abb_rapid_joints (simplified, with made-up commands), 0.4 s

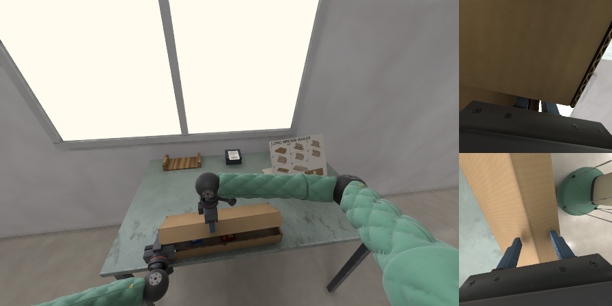R joints 64 31 -82 121 67 -96 -5, 572 4 1036, -1 0 -100, -100 -3 1, 59. L joints 31 54 -83 124 -53 -78 106, 613 216 961, 100 5 -5, -6 100 -4, 21. Torso joints 871. Base. Camera 151 -10 1650, 83 -12 -55, -14 -99 0
T_ROB_R: MoveAbsJ [63.6,31.4,-82.3,121.0,67.3,-96.0,-4.7], v10, fine, tool0;
T_ROB_R: g_MoveTo 58.5;
T_ROB_L: MoveAbsJ [30.8,54.0,-83.4,124.1,-53.0,-77.7,106.0], v10, fine, tool0;
T_ROB_L: g_MoveTo 20.9;
Set_torso [871.3];
Set_base [0.0,0.0,0.0];

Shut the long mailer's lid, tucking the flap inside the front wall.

T_ROB_R: MoveAbsJ [63.6,31.5,-82.2,121.2,67.3,-96.0,-4.5], v10, fine, tool0;
T_ROB_L: MoveAbsJ [26.7,56.1,-86.3,130.2,-57.6,-82.6,104.8], v200, fine, tool0;
Set_torso [869.4];
Set_base [0.1,0.0,0.0];
